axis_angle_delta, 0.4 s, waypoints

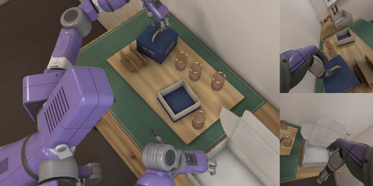R 492 -139 300, 0 0 -100, 100 0 0, 96, tips 15 -12 123, 21 106 124, 4 106 125, -13 107 122. L 501 521 163, 0 -1 -100, -72 70 0, 23, tips 15 -28 124, 24 -66 125, 7 -66 125, -10 -40 66. Base. Camera 316 -478 1463, 4 47 -88, 99 -15 -3

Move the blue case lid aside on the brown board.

right position: 0.0 0.0 0.0
left position: 0.0 -0.1 -3.7; rotation: 0.81 -0.58 0.03 0.7; gripper: 2.3; thumb: 0.0 0.0 0.0; index: 0.0 0.0 0.0; middle: 0.0 0.0 0.0; ring: 0.0 0.0 0.1
base: 0.0 0.0 0.0
